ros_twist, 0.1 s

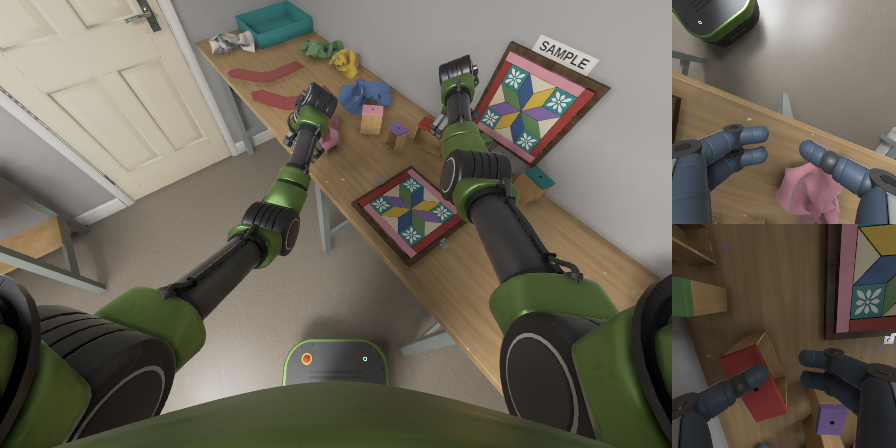R 814 -370 137, 0 0 -100, -60 80 0, 29, tips 0 -24 130, 12 22 131, -12 22 131. L 732 101 112, 0 0 -100, 59 81 0, 29, tips 0 23 129, 12 -23 131, -12 -23 131. Base. Head 0 60. Camera 103 -1 747, 50 0 -87, 0 -100 0

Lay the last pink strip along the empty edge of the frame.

finished: true
